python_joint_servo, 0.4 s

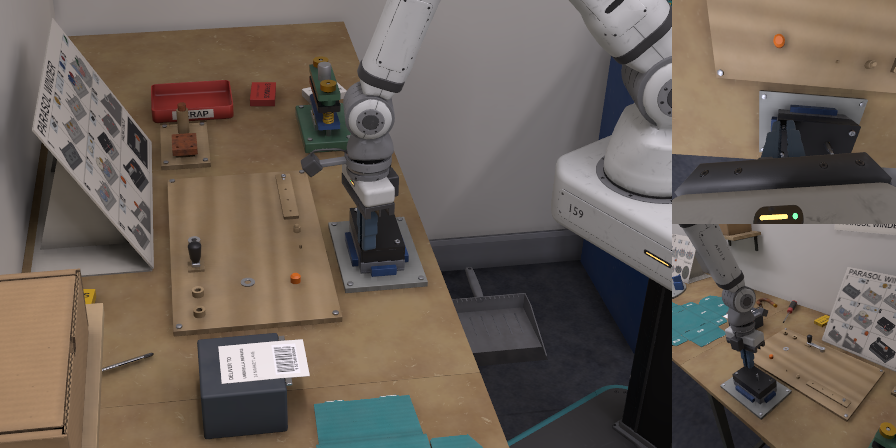R joints 34 38 123 0 19 164, 415 -242 58, -1 0 -100, -32 -95 0, 8. Torso joints 525. Base. Camera 1316 889 1020, -50 -67 -54, -80 60 0
arm.servo_j([0.597, 0.656, 2.152, -0.005, 0.340, 2.870])
arm.gripper.move(0.008)
torso.move(0.525)
base.move(0.000, 0.000, 0.000)

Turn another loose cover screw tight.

arm.servo_j([0.595, 0.655, 2.153, -0.014, 0.340, 2.937])
arm.gripper.move(0.023)
